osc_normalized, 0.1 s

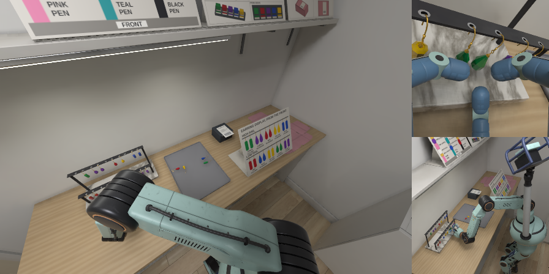R 555 291 59, 89 -38 -25, -40 -92 -3, 23, tips 0 -20 132, 17 10 132, -16 9 131. Base. Camera 42 167 739, 61 -38 -70, -53 -85 0

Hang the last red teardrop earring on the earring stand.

[-0.067, -0.018, 0.032, 0.051, 0.017, -0.035, 0.67, 0.000, 0.000, 0.000, 0.000, 0.000, 0.000, 0.000, 0.000, 0.000, 0.000, 0.000, 0.000]
